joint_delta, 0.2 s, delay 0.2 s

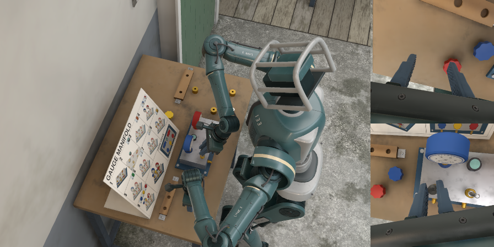R joints 101 -1 -108 123 -117 77 -69, 313 76 104, 43 15 -89, 33 -95 0, 16. L joints 106 77 -125 137 -102 74 -114, 295 285 62, 0 0 -100, 8 -100 0, 56. Torso joints 386. Base. Camera 80 984 1784, 17 -51 -85, -95 -30 -1

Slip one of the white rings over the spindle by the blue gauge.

R472488463488458488517484 B500500500
